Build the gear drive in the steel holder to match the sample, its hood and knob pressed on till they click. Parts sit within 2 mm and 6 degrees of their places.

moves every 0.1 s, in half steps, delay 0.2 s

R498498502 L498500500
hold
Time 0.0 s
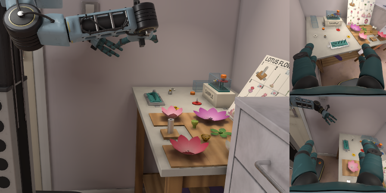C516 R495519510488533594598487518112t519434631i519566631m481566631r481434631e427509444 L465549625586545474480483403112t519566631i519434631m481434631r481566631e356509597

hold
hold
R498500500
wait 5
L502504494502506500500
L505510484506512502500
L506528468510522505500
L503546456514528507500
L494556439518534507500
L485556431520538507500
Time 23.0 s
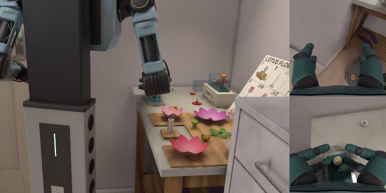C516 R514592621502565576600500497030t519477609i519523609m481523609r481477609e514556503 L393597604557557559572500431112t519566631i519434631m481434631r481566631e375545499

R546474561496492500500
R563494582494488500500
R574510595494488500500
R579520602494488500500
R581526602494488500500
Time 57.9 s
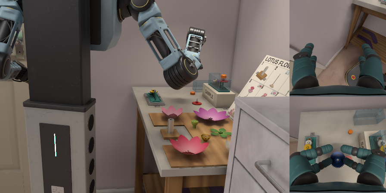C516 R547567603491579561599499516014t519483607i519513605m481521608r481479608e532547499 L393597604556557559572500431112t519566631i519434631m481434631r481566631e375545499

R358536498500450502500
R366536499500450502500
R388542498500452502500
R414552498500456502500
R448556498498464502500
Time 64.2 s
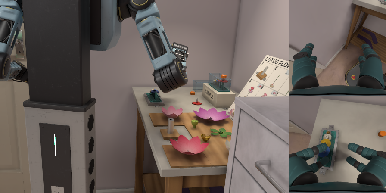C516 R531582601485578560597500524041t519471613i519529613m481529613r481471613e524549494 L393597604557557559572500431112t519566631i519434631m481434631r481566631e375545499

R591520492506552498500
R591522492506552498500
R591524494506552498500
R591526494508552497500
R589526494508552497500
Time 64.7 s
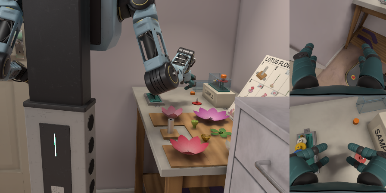C516 R550585599507575565599501489041t519471613i519529613m481529613r481471613e516552494 L393597604557557559572500431112t519566631i519434631m481434631r481566631e375545499

R585526494506550496500
R575522495506546496500
R560520496506542494500
R538520499504534496500
R522518499502524496500
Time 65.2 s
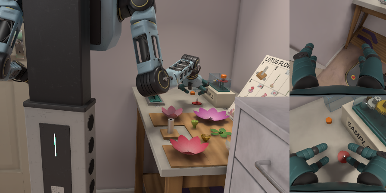C516 R567590598529572563591501458041t519471613i519529613m481529613r481471613e509556499 L393597604557557559572500431112t519566631i519434631m481434631r481566631e375545499

R508514501
hold
hold
R500502500500502500500
hold
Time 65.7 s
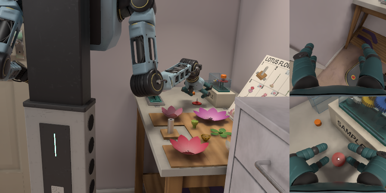C516 R570592598536571560586500449041t519471613i519529613m481529613r481471613e505558503 L393597604557557559572500431112t519566631i519434631m481434631r481566631e375545499

hold
R500502500
R500506500
R502510500
R502512500
R502512500
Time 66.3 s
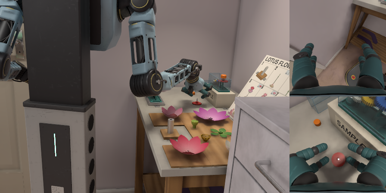C516 R570593598537571560585500448041t519471613i519529613m481529613r481471613e505558503 L393597604557557559572500431112t519566631i519434631m481434631r481566631e375545499

R500514502
R500514500
R500514500
R500514500
R500514500
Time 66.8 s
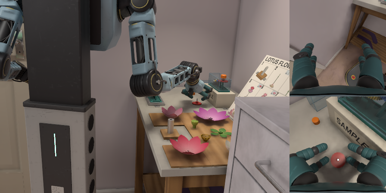C516 R570596598537571560585500448041t519471613i519529613m481529613r481471613e505558503 L393597604557557559572500431112t519566631i519434631m481434631r481566631e375545499

R500514500
R500514500e504498496
R498514500
R498512500
R498510500
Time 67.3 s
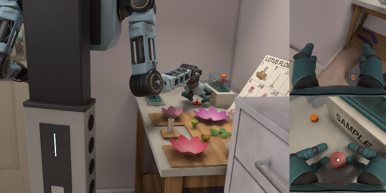C516 R570599598537571560585500448041t519471613i519529613m481529613r481471613e505558503 L393597604557557559572500431112t519566631i519434631m481434631r481566631e375545499

R500510500
R500510500
R500500500
hold
hold
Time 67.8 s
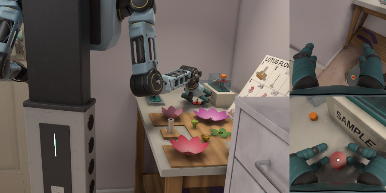C516 R570600598537571560585500448041t519471613i519529613m481529613r481472613e505558503 L393597603557557559572500431112t519566631i519434631m481434631r481566631e375545499

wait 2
Rr500499501
Rt500504497i500496497m500496497r500504497
R502502498t500509496i500491496m500491497r500509497
R502504498m500491497
Rt500509498i500491498m500491498r500509498
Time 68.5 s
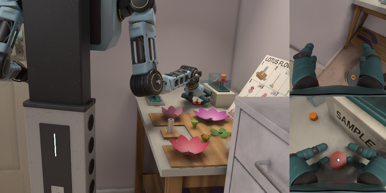C516 R570600598537571560585500448038t519473612i519527612m481527612r481473612e505558503 L393597604557557559572500431112t519566631i519434631m481434631r481566631e375545499

Rt500502499i500496498m500496498r500504498
Rt500502498i500496497m500493496r500507496
Rt500502497i500494496m500490494r500510494
Rt500503497i500494496m500490493r500511493
R500502498
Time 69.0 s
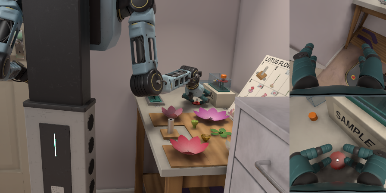C516 R571600598537571560585500448020t519482608i519518608m481522610r481477610e506558503 L393597604557557559572500431112t519566631i519434631m481434631r481566631e375545499

R500494498i500498499
R500486498
R500478500
R500474500i500501500
hold
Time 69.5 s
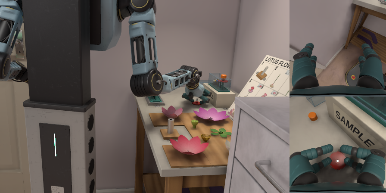C516 R571599598537571560585500448013t519484607i519513605m481522610r481477610e506558503 L393597604557557559572500431112t519566631i519434631m481434631r481566631e375545499

R500488500
hold
hold
hold
R494494500502494500500
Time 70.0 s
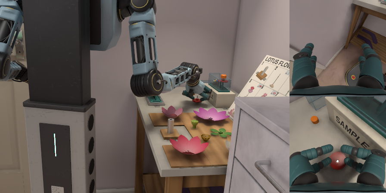C516 R571596598537571560585500448014t519484607i519513605m481522610r481477610e506558503 L393597604557557559572500431112t519566631i519434631m481434631r481566631e375545499

R488490499500488500500
R476484498500478500500
R462482497500468500500
R446480494500460500500
R436476494500456500500
R428476493500454500500
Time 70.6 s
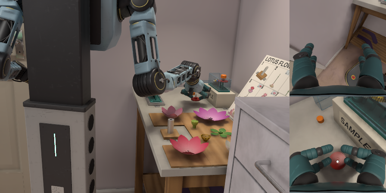C516 R567594598529571564591500459014t519484607i519514605m481522610r481477610e509555497 L393597604557557559572500431112t519566631i519434631m481434631r481566631e375545499

R424474495502452500500e541462451
R420474495502450500500
R418474494500450502500
R416474494500450502500
R412474496500450502500
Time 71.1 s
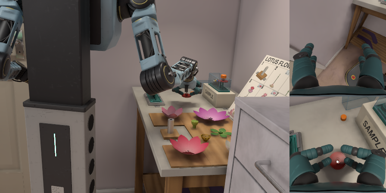C516 R552589597508570570599499489014t519484607i519514605m481522610r481477610e516548488 L393597604557557559572500431112t519566631i519434631m481434631r481566631e375545499

R410476496500450502500
R410478494500450500500
R412480494500450500500
R412482494500452500500
R414484496500452502500
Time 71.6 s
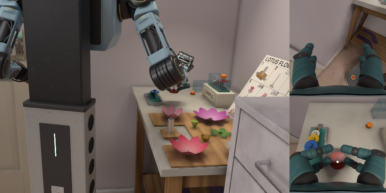C516 R534584596485571569597499523014t519484607i519514605m481522610r481477610e523542484 L393597604557557559572500431112t519566631i519434631m481434631r481566631e375545499

R418486496500452502500
R430490497500454502500
R444494498500460502500
R462500499500468500500
R478506501500478500500
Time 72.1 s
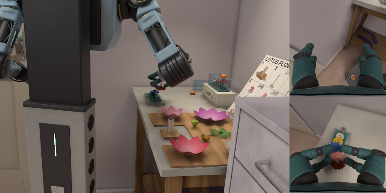C516 R518582595464571561585499552014t519484607i519514605m481522610r481477610e530540486 L393597604557557559572500431112t519566631i519434631m481434631r481566631e375545499

R490508499
hold
hold
R500500500500498500500
hold
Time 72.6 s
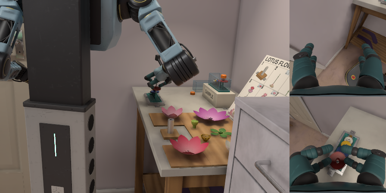C516 R514583595457571556578499562014t519484607i519514605m481522610r481477610e533540488 L393597604557557559572500431112t519566631i519434631m481434631r481566631e375545499

hold
hold
R498502500498500500500
R498506502494500496500
R498508502492500493500
R498510502492500493500
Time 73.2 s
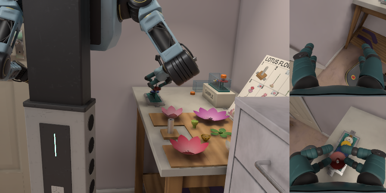C516 R514583595456571555578499563014t519484607i519514605m481522610r481477610e533540489 L393597604557557559572500431112t519566631i519434631m481434631r481566631e375545499

R498512502494500496500
R500514502
R500514500
R500514500
R498512500
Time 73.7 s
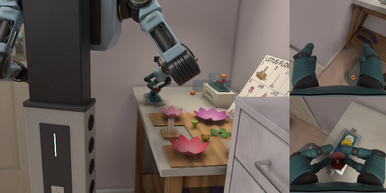C516 R514585595459575552578500563014t519484607i519514605m481522610r481477610e534540490 L393597604557557559572500431112t519566631i519434631m481434631r481566631e375545499

R498512500
R498510500
R500510500
R500510500m500489494
R500500500
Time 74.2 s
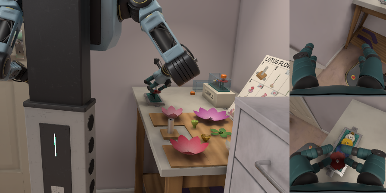C516 R514587595459575552578499563014t519484607i519514605m481523610r481478610e534541491 L393597604557557559572500431112t519566631i519434631m481434631r481566631e375545499

hold
hold
hold
hold
hold
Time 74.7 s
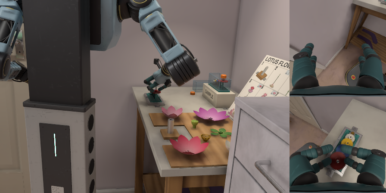C516 R514587595459575552578500563014t519484607i519514605m481523609r481478609e534541491 L393597604557557559572500431112t519566631i519434631m481434631r481566631e375545499

hold
Rm500489495r500510495
Rt500497502i500504503m500493498r500506498
Rt500492504i500510506m500501501r500499501
Rt500488506i500514507m500506503r500494503
Rm500507503r500493503
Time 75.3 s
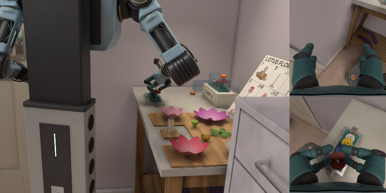C516 R514587595459575552578499563016t519482607i519515606m481523610r481477610e534541491 L393597604557557559572500431112t519566631i519434631m481434631r481566631e375545499

R500500500i500508503m500507503r500492503
Rr500496502
Rm500501501r500499501
hold
hold
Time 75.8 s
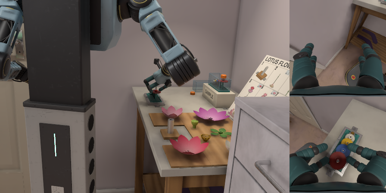C516 R514587595459575552578500563041t519472613i519528613m481529613r481471613e534541491 L393597604557557559572500431112t519566631i519434631m481434631r481566631e375545499

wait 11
R498484500
R500470498
R502464494500502500500
R511466489502502502500
R524468476504506504500
R539466459506508504500
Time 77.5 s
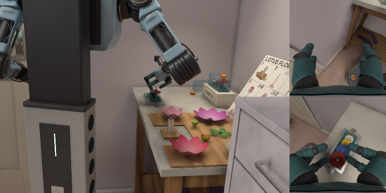C516 R514583595459575552578500562041t519472613i519528613m481529613r481471613e534540489 L393597604557557559572500431112t519566631i519434631m481434631r481566631e375545499

R556458442510510507500
R567448430510512507500m500499499e443472430
R567438432510512507500e426492445
R556434440510510507500e420510465
R541442455508508505500e437514482
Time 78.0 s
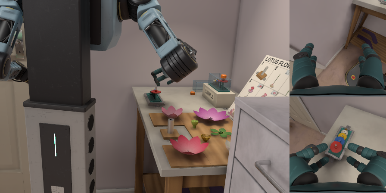C516 R525573584460570559582500557041t519472613i519528613m481529613r481471613e526535478 L393597604557557559572500431112t519566631i519434631m481434631r481566631e375545499

R528454468e461508489
R517472483
R509486493
hold
hold
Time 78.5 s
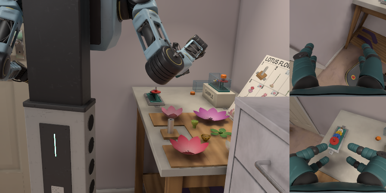C516 R531565577460567563584500554041t519472613i519528613m481528613r481471613e518536475 L393597603557557559572500431112t519566631i519434631m481434631r481566631e375545499

hold
L493514487t500494500i500506500m500506500r500494500
L484530473t500488500i500512500m500512500r500488500
L473554452t500488500i500512500m500512500r500488500
L464572437t500489500i500511500m500511500r500489500
L457590425t500497501i500505501m500505501r500495501
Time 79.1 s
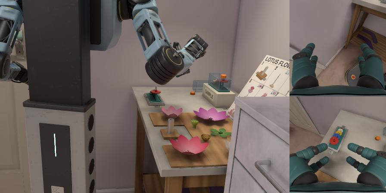C516 R531565577460567563584500554041t519472613i519528613m481528613r481471613e518536475 L392599601557557559572500431100t519558631i519441631m481441631r481559631e375543497

L453600419t500483501i500525501m500525501r500475501
L450604412t500497500i500504500m500504500r500496500
L448604410t500499499
L446602408
L446598406
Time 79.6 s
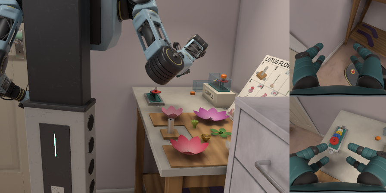C516 R531565577460567563584500554041t519472613i519528613m481528613r481471613e518536475 L383618586557557559572500431070t519544632i519458633m481458633r481542633e375542496

L444592402i500498499m500498499r500502499
L445586400
L446578404
L452572413
L461558431
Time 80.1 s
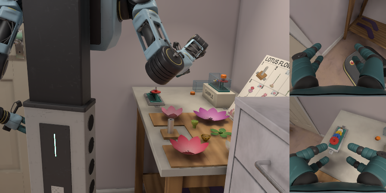C516 R531565577460567563584500554041t519472613i519528613m481528613r481471613e518536475 L372636567557557560572500431080t519548631i519452631m481452631r481548631e373546501

L471544452
L484526473
hold
hold
L500502500
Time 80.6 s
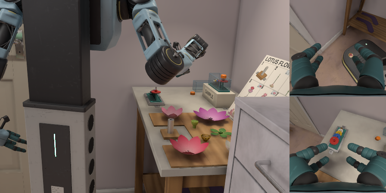C516 R531565577460567563584500554041t519472613i519528613m481528613r481471613e518536475 L365646555557557560572500431080t519548631i519452631m481452631r481548631e369549506

hold
hold
B500501495
B499503482
B497505465
B496507449
